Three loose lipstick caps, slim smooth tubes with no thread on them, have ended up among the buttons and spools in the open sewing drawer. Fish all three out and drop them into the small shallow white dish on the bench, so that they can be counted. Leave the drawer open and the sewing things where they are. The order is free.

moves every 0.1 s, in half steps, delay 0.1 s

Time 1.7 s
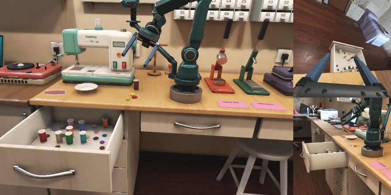C522 R490540443459559430410462521080

hold
R509506496501494498500
R523514489504486497500
R541526480504476496500
R556534472506466492500
R569540470507458490500
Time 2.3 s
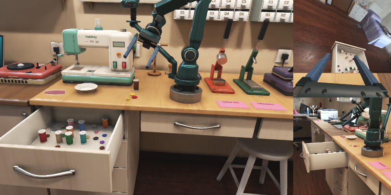C522 R493542441464560428408463514080

R576540469507454490500
R578540470505454489500
R579538472505454489500
R580536475505454489500
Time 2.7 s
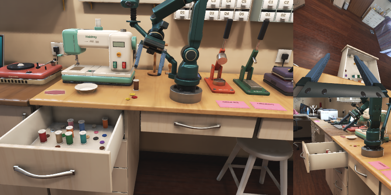C522 R505548436486564425406468490080

R581534480504454488500
R582532483504454488500
R583530486504454488500
R581528489504454488500
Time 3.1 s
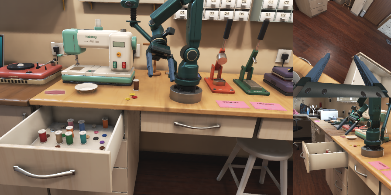C522 R519554432510566426410474465080

R582528492504452488500
R581526496502452487500
R581524498502454487500
R577520503503456490500
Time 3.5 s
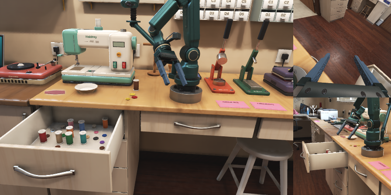C522 R532559431534566433422481441080

R571518506503458490500
R561516508502464492500
R550514507502470492500
R535510506503480495500
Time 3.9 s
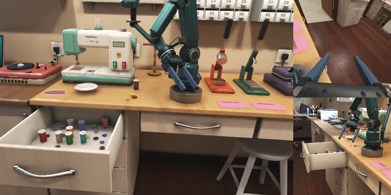C522 R545563431553564445437486423080

hold
hold
hold
R503500499500498500500
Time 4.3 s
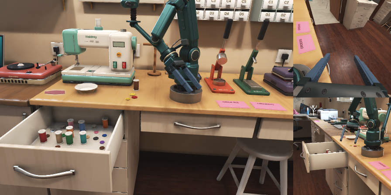C522 R549564432559564450444488418080

R517504502501492498500
R534510504500482496500
R553516506501472494500
R565520508501464494500
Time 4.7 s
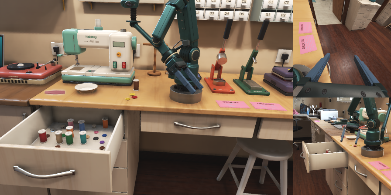C522 R552565432563563454449489415080

R574520513502458492500
R577518516502456492500
R575516520501454494500
R574514522501454494500
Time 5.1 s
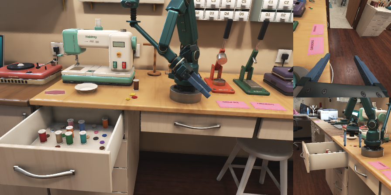C522 R565568434574560471470492405080

R572514527499454493500
R572516531499456493500
R570518535498454495500
R570518539500454496500
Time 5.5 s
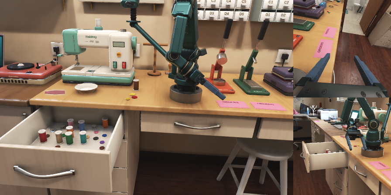C522 R577571439581558492496492400080

R567520545500454496500
R565522553500456496500
R563526558500456496500
R557528564500458496500
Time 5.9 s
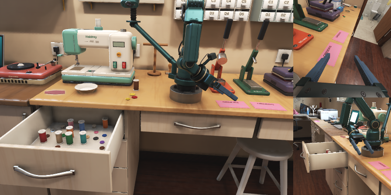C522 R588574447582556514522492403080

R547532566500462496500
R537536565499468497500
R524534555500478500500
R513530542500486500500
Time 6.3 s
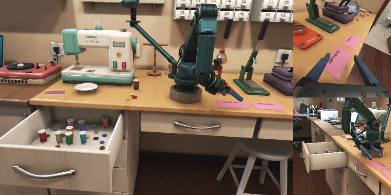C522 R596580457578554531543491410080

R504518524
hold
hold
hold
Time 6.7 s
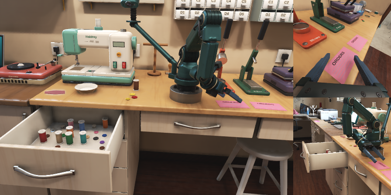C522 R597583462577554535546491412080

hold
R500508500
R499516502
R499520502
R500516500
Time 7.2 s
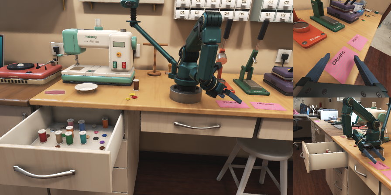C522 R597584462577554535546491412080

R501512498
R501506494
R498504486
R497500474
